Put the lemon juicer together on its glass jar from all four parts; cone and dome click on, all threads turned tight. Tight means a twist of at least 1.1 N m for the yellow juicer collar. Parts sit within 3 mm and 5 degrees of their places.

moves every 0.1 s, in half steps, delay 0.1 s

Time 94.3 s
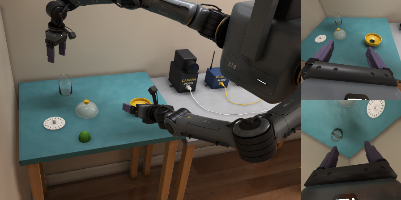C534 R408669575492600504459500409076e489584554 L499687515445535576583519552094e578632405

R496538569503546505500 L465544569531474491500
R503542559502544504500 L469540563526480494500
R506540548502538504500 L475532553521486496500
R508536538504530503500 L482524545513490498500
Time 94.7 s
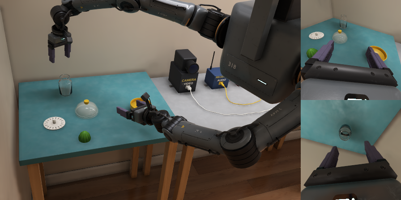C534 R409678588491599508431500428076e489589559 L492696528435522573575502566094e579651422

R507532528503524501500 L486516534507494501500
R504526518501520502500 L488510526
R503516510 L494506514
R502504504500502500500
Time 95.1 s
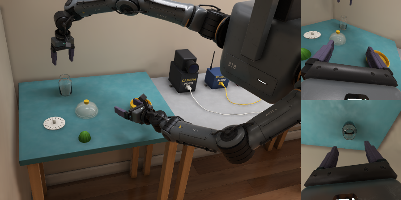C534 R410684593492599510421500439076e488592561 L490699534433520571573500568094e579654429

hold
hold
R500500500
R499510498e501504497 L500510500e498506501
R499526498e501520497 L500526500e498522501
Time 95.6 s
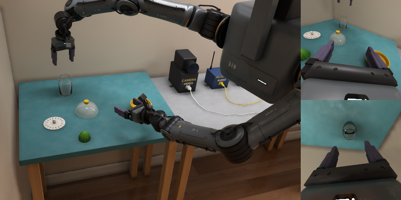C534 R410684593492599510421500438076e488592561 L490699534433520571573500568094e579655429

R500542500e500538500 L501540502e499538503
R501548502e500546500 L501548502e502544504
R500546500e499544498 L500546500e502544504
R500538500e499538498 L500538500e500538500
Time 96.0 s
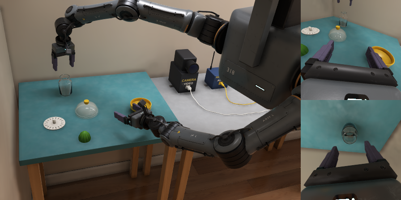C534 R410693593492599510421500438076e488602561 L490709534433520571573500568094e579664430

R500524500e501528497 L500524500e496532493
hold
hold
hold
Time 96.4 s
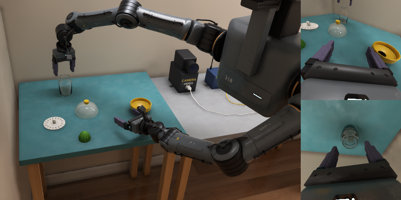C534 R410697593492599510421500438076e488605561 L490712534433520572573500568094e579668429

hold
hold
R502516499
R503530501
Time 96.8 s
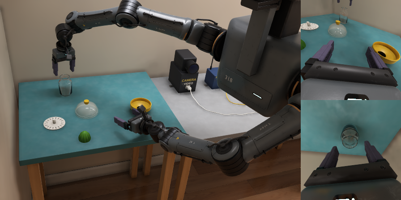C534 R410698593492599510421500438076e488606561 L490713534433520571573500568094e579668429

R504534500
R503530501500500500460
R500524500500500500460
R500520500500500500460
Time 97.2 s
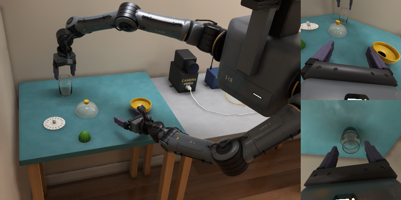C534 R411705593492599510421500438076e488611561 L490713534433520571573500568094e579668429

R500510500
hold
R498500501500500500460
R500500500500500500460
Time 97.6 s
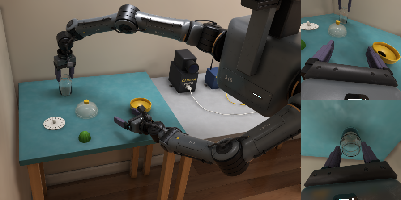C534 R411707593492599510421500438048e488612561 L490713534433520571573500568094e579668429

R500500500500500500490
R500500500500500500490
R500500500500500500490
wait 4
R502482499500502500500
R504460496500506500500
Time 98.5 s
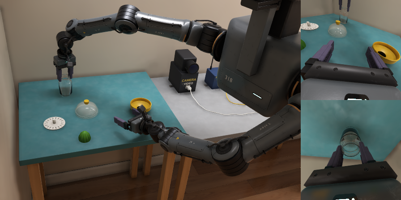C534 R411707593492599510421500439048e488610561 L490713534433520571573500568094e579668429

R517444485500510500500
R534436474500516500500
R554440460500520500500
R570450452500522500500
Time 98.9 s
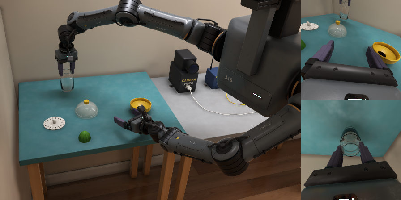C534 R416694589492599511416500446048e490594549 L490713534433520571573500568094e579668429

R577460448502524499500
R580468445501522497500
R582476441499522498500e543440429
R583480443500522500500e548444434
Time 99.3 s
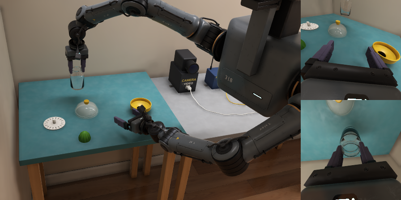C534 R433686577494599512408499462048e499579532 L490713534433520571573500568094e579668429

R584486440500520500500e548454434
R584492440499520498500e548462438
R584498440501520497500e548468445
R584504440501522497500
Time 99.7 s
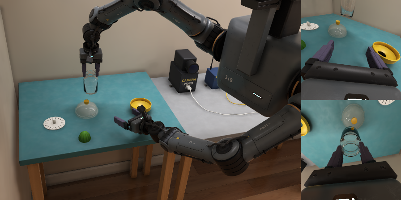C534 R452684564496599513403499477048e510570517 L490713534433520571573500568094e579668429

R582510441500522500500 L500500500
R581520442500522500500
R576534447499522498500e531496464
R566544454499522498500e518504473
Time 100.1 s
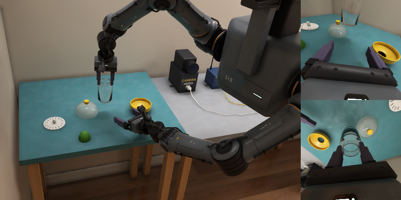C534 R470687551498599514400499494048e519567507 L490713534433520571573500568094e579668429

R547554465500518500500e500520478
R531560478500514500500e485532483
R518556487499510498500e479544481
R508548494e481550476
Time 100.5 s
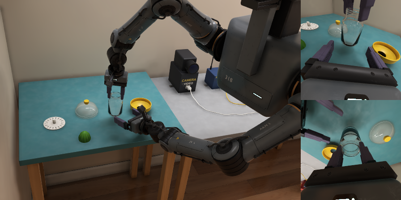C534 R480700544501599513400500507048e517574502 L490713534433520571573500568094e579668429

R502536499500502500500e487538482
R500524500
R500512500
hold
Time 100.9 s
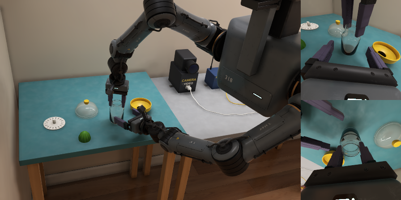C534 R481707543501599514400500509048e515580499 L490713534433520571573500568094e579668429

hold
R500500500500500500500
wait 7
R500498500500500500518
R500500500
hold
hold
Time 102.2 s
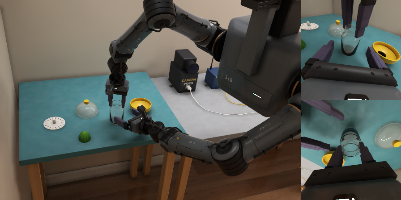C534 R481707543501599514400500509050e515580499 L490713534433520571573500568094e579668429

hold
hold
hold
R499488503
R498468510498498501500
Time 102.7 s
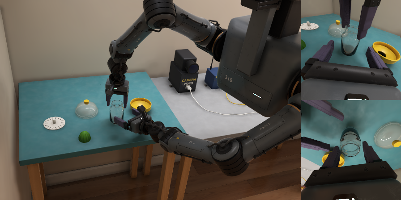C534 R481707544501599514400500509066e515579499 L490713534433520571573500568094e579668429

R504460530498492501500
R516464555498488501492
R537484566496486500500
R556512568493484499500e465498546
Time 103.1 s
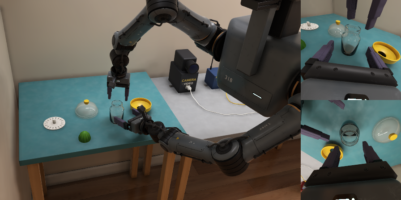C534 R483699552499599512400499502066e515575504 L490713534433520571573500568094e579668429

R564530557490484498500
R567536545491486500500
R564536531491488500500
R558532518493488499500
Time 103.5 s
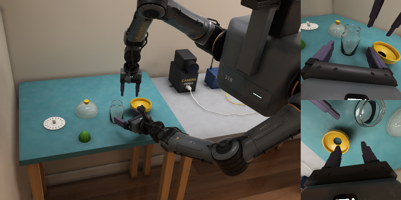C534 R498705564499600505400499491058e505579514 L490713534433520571573500568094e579668429

R547526505495490498500
R538520495495492498500
R523512493
hold
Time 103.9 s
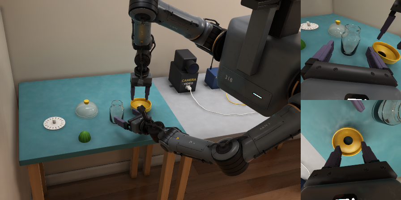C534 R507711564500600500401500484058e501583518 L490713534433520571573500568094e579668429

R502500499500498500500
hold
hold
R501506502 L492500506
